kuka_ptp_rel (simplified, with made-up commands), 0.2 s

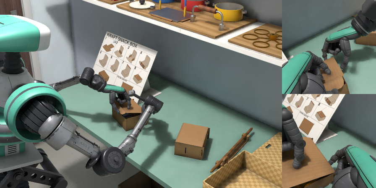R joints 46 28 -31 87 69 -62 -4, 586 -61 62, -10 43 -90, 81 56 17, 36, tips 15 12 124, 15 82 126, 6 43 74, -10 41 66, -21 39 60. L joints 43 26 -46 119 23 -76 59, 501 -23 103, 9 -39 -92, -98 10 -14, 22, tips 15 -21 124, 15 -73 125, 7 -43 74, -10 -40 66, -21 -39 59. Torso joints 219. Base. Camera -252 -1244 984, 50 71 -49, 82 -57 0

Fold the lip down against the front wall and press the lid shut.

R: PTP_REL {A1 0.00, A2 -0.01, A3 0.02, A4 -0.05, A5 0.03, A6 0.00, A7 -0.05}
R: GRIP(35.4)
L: PTP_REL {A1 -1.30, A2 0.63, A3 -0.84, A4 0.55, A5 -3.58, A6 2.98, A7 0.22}
L: GRIP(21.9)
